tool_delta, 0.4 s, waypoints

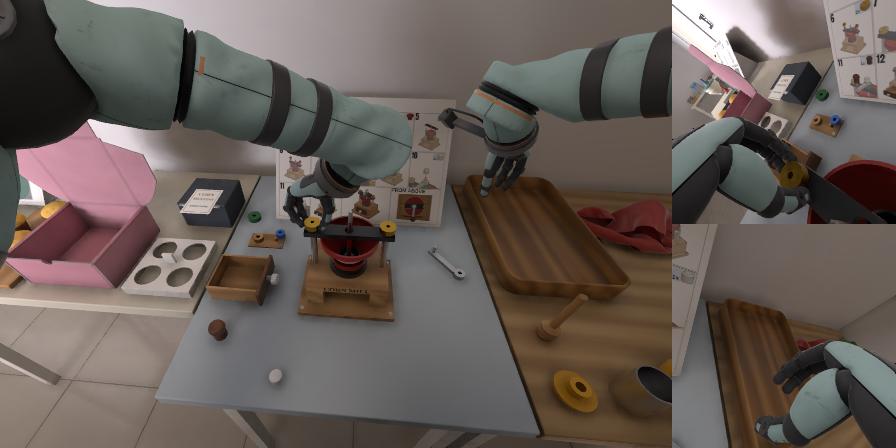R 283 301 417, 0 100 0, 85 0 53, 34, tips 13 16 104, 20 63 105, 5 63 105. L -42 328 355, -1 100 1, 91 1 -42, 23, tips 13 -21 104, 20 -56 105, 5 -57 105. Base. Camera 502, 0 68 73, 100 0 0

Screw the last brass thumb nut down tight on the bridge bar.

R500500500t500501500i499500500m500500500 L500501500500500515484t501488497i499504498m500505499 B500500500
